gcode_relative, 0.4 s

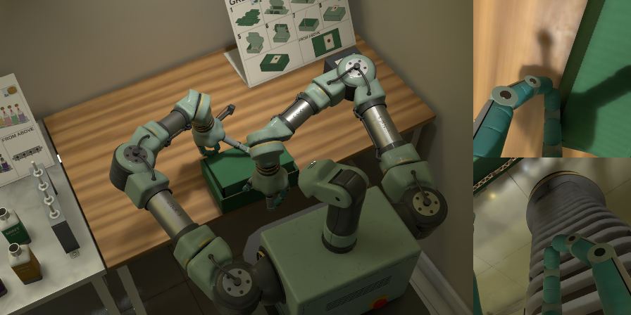R 327 -3 901, -9 -5 -99, -86 -49 11, 56, tips 0 -91 143, 8 4 147, -7 4 147. L 580 57 870, 7 -21 -97, -69 -72 11, 74, tips 0 119 120, 8 -4 147, -6 -3 147. Base. Camera -450 381 2262, 56 -21 -80, -40 -92 -4

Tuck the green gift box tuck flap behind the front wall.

T1 G91 G1 X-9.4 Y0.3 Z-4.7 A-0.1 B0.2 C0.6 S56.3
T2 G91 G1 X-0.3 Y0.5 Z-1.6 A2.3 B-2.3 C-0.3 S72.4
T2 M100 (middle) -0.2 -1.1 -0.7
